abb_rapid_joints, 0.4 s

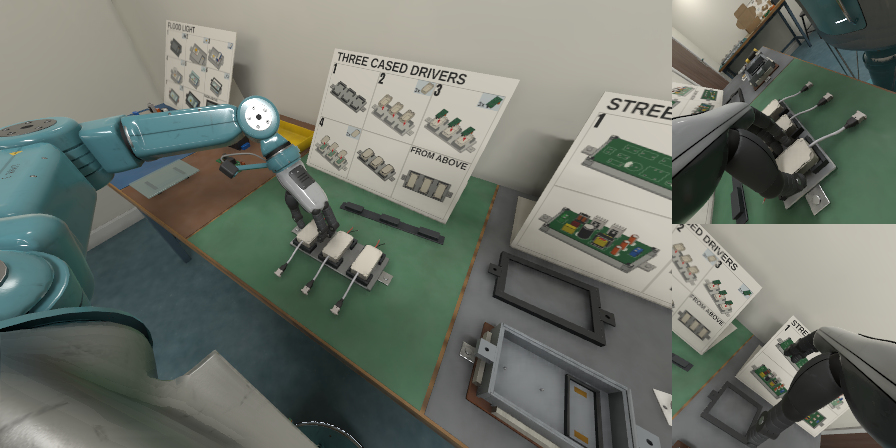R joints 144 30 -87 96 -88 94 -114, 535 -112 333, 0 0 -100, 100 0 0, 96, tips 15 -12 123, 21 106 124, 4 106 125. L joints 88 74 -74 112 119 -70 -62, 442 266 37, -1 -4 -100, 5 100 -4, 41, tips 15 -18 124, 21 -75 125, 4 -74 125. Torso joints 159. Base. Camera 202 44 409, 56 37 -74, 56 -83 0
T_ROB_R: MoveAbsJ [144.5,30.4,-86.7,96.2,-88.1,93.9,-114.1], vmax, fine, tool0;
T_ROB_R: g_MoveTo 96.0;
T_ROB_R: Set_thumb [15.0,-12.0,123.1];
T_ROB_R: Set_index [21.2,105.6,124.3];
T_ROB_R: Set_middle [4.0,106.3,125.3];
T_ROB_L: MoveAbsJ [87.8,73.8,-74.2,111.6,118.9,-69.7,-61.6], vmax, fine, tool0;
T_ROB_L: g_MoveTo 41.0;
T_ROB_L: Set_thumb [14.7,-18.5,124.2];
T_ROB_L: Set_index [21.0,-74.6,125.3];
T_ROB_L: Set_middle [3.8,-74.3,125.0];
Set_torso [159.4];
Set_base [0.0,0.0,0.0];

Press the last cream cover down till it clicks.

T_ROB_L: MoveAbsJ [88.5,73.5,-73.6,112.0,119.3,-70.0,-60.0], vmax, fine, tool0;
T_ROB_L: g_MoveTo 43.6;
T_ROB_L: Set_thumb [14.8,-17.9,124.2];
T_ROB_L: Set_index [20.9,-75.7,125.2];
T_ROB_L: Set_middle [3.8,-75.9,125.0];
